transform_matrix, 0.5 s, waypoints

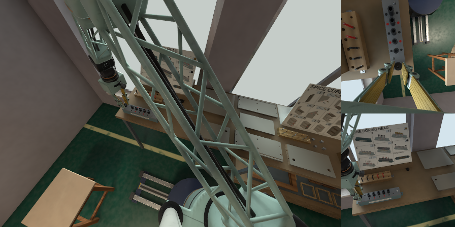R 444 723 86, 0 0 -100, -97 25 0, 28. Base. Camera 46 233 781, 51 18 -84, 33 -94 0
matrix: -0.251 -0.968 0.001 0.444 -0.968 0.251 -0.001 0.723 0.000 -0.002 -1.000 0.086; gripper: 0.028
base: 0.000 0.000 0.000

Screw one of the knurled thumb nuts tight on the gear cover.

matrix: -0.246 -0.969 0.000 0.444 -0.969 0.246 0.002 0.724 -0.002 0.001 -1.000 0.087; gripper: 0.038
